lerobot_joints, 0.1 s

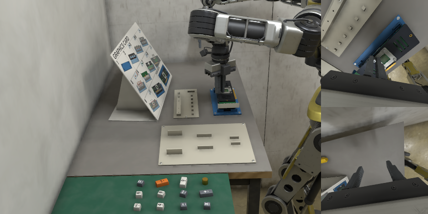R joints 93 32 -97 67 -85 85 -83, 560 -215 121, 0 0 -100, -88 -48 0, 67. L joints 105 31 -120 117 -88 64 50, 363 106 64, 0 0 -100, -53 -85 0, 8. Torso joints 435. Base. Camera -186 1391 722, 48 -75 -46, -86 -51 -7
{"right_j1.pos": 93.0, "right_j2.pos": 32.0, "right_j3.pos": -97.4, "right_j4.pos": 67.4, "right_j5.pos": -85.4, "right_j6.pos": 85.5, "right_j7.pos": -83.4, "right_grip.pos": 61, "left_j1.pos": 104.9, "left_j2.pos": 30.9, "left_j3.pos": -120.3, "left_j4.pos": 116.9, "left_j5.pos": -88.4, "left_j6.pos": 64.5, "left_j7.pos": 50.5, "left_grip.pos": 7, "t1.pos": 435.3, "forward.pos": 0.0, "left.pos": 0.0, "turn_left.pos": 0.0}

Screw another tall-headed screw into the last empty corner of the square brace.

{"right_j1.pos": 93.1, "right_j2.pos": 32.0, "right_j3.pos": -97.4, "right_j4.pos": 67.4, "right_j5.pos": -85.4, "right_j6.pos": 85.5, "right_j7.pos": -83.4, "right_grip.pos": 61, "left_j1.pos": 104.6, "left_j2.pos": 31.2, "left_j3.pos": -119.8, "left_j4.pos": 117.0, "left_j5.pos": -88.8, "left_j6.pos": 64.8, "left_j7.pos": 22.9, "left_grip.pos": 0, "t1.pos": 434.9, "forward.pos": -0.1, "left.pos": 0.0, "turn_left.pos": 0.0}
